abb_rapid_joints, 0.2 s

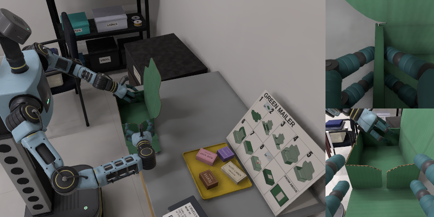R joints 35 53 -38 81 140 -76 1, 493 -179 898, -1 98 -17, 100 1 0, 79, tips 19 -48 131, 19 48 131, -19 48 131, -19 -48 131. L joints 31 37 -55 122 0 -81 153, 531 128 827, 80 3 -60, 3 -100 -1, 3, tips 18 9 130, 19 -10 129, -19 -8 130, -19 11 128. Torso joints 605. Base. Camera 406 -1099 1815, 16 73 -66, 97 -23 -2
T_ROB_R: MoveAbsJ [35.4,52.8,-38.3,80.5,140.4,-76.4,0.7], vmax, fine, tool0;
T_ROB_R: g_MoveTo 79.4;
T_ROB_R: Set_thumb [18.7,-48.0,131.3];
T_ROB_R: Set_index [18.6,47.6,131.3];
T_ROB_R: Set_middle [-18.6,48.2,131.0];
T_ROB_R: Set_ring [-18.6,-48.3,130.9];
T_ROB_L: MoveAbsJ [31.0,37.1,-55.1,121.6,-0.5,-80.6,153.4], vmax, fine, tool0;
T_ROB_L: g_MoveTo 3.1;
T_ROB_L: Set_thumb [18.2,9.4,130.0];
T_ROB_L: Set_index [18.6,-9.8,128.8];
T_ROB_L: Set_middle [-18.6,-8.5,130.5];
T_ROB_L: Set_ring [-18.6,10.6,128.1];
Set_torso [605.1];
Set_base [0.0,0.0,0.0];

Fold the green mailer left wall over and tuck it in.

T_ROB_R: MoveAbsJ [35.5,52.7,-38.3,80.4,140.3,-76.4,0.7], vmax, fine, tool0;
T_ROB_R: g_MoveTo 79.5;
T_ROB_R: Set_thumb [18.7,-48.2,131.2];
T_ROB_R: Set_index [18.6,47.7,131.2];
T_ROB_R: Set_middle [-18.6,47.9,131.4];
T_ROB_R: Set_ring [-18.6,-48.6,131.2];
T_ROB_L: MoveAbsJ [29.7,38.2,-54.7,122.8,-1.8,-81.3,154.8], vmax, fine, tool0;
T_ROB_L: g_MoveTo 0.0;
T_ROB_L: Set_thumb [18.2,-13.8,116.8];
T_ROB_L: Set_index [18.6,19.7,109.4];
T_ROB_L: Set_middle [-18.6,26.1,105.2];
T_ROB_L: Set_ring [-18.6,-15.2,112.1];
Set_base [-0.2,0.0,0.0];
